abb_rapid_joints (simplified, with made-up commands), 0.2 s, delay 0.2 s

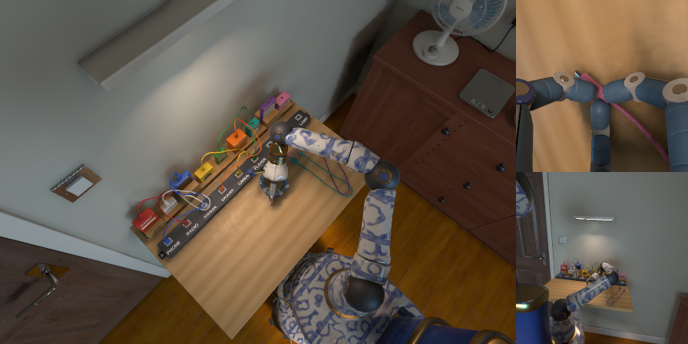R joints 63 65 81 86 150 -92 -105, 466 -59 6, -32 48 -82, 45 -68 -58, 8, tips 0 -15 133, 10 4 133, -10 4 133. Torso joints 398. Base. Camera 271 229 1052, 26 -29 -92, -73 -68 0
MoveAbsJ [63.0,65.1,80.7,86.5,149.6,-92.3,-105.2], v10, fine, tool0;
g_MoveTo 8.2;
Set_thumb [0.0,-14.8,133.0];
Set_index [10.3,4.1,132.7];
Set_middle [-9.5,4.0,133.1];
Set_torso [398.2];
Set_base [0.0,0.0,0.0];

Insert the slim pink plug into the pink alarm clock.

MoveAbsJ [62.9,65.5,80.3,86.1,149.4,-92.4,-105.4], v10, fine, tool0;
g_MoveTo 0.0;
Set_thumb [0.0,-9.8,131.0];
Set_index [3.5,2.1,129.3];
Set_middle [-1.8,1.0,129.7];
Set_base [0.0,0.1,0.0];
